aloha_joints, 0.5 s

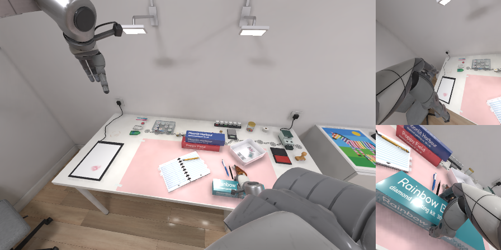R joints -34 50 -25 103 -21 -46 103, 253 -527 41, 0 0 -100, 70 -71 0, 69, tips 12 8 134, 25 92 135, 7 93 135, -10 94 131. L joints 111 27 -74 65 -102 83 -118, 679 -102 670, 0 0 -100, -100 0 0, 104, tips 9 10 133, 25 -112 135, 6 -113 135, -11 -113 131. Torso joints 909. Camera 121 -54 876, 61 -46 -65, -60 -80 0
[1.945, 0.474, -1.292, 1.130, -1.781, 1.456, -2.058, 1.00, 0.009, 0.010, 0.133, 0.025, -0.112, 0.135, 0.006, -0.113, 0.135, -0.011, -0.113, 0.131, -0.602, 0.867, -0.440, 1.792, -0.365, -0.810, 1.791, 0.66, 0.012, 0.008, 0.134, 0.025, 0.092, 0.135, 0.007, 0.093, 0.135, -0.010, 0.094, 0.131, 0.909]

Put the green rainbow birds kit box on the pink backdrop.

[1.946, 0.474, -1.292, 1.130, -1.781, 1.457, -2.058, 1.00, 0.009, 0.010, 0.133, 0.025, -0.112, 0.135, 0.006, -0.113, 0.135, -0.011, -0.113, 0.131, -0.601, 0.866, -0.441, 1.790, -0.366, -0.808, 1.791, 0.79, 0.010, 0.000, 0.133, 0.025, 0.101, 0.135, 0.007, 0.101, 0.136, -0.011, 0.101, 0.131, 0.909]
